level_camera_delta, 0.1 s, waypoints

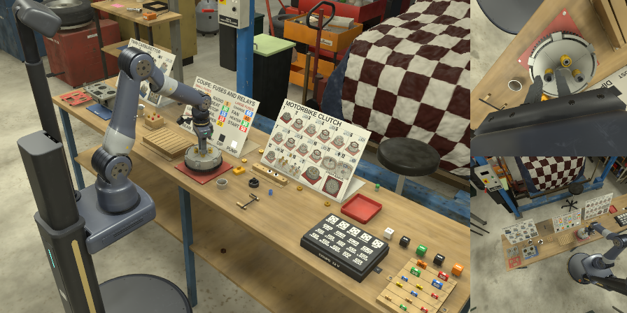R -135 981 1564, 0 100 1, -34 -1 94, 28. Base. Camera 1099, 0 55 84, 100 0 0

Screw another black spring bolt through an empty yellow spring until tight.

R500500500500501500472 B500500500
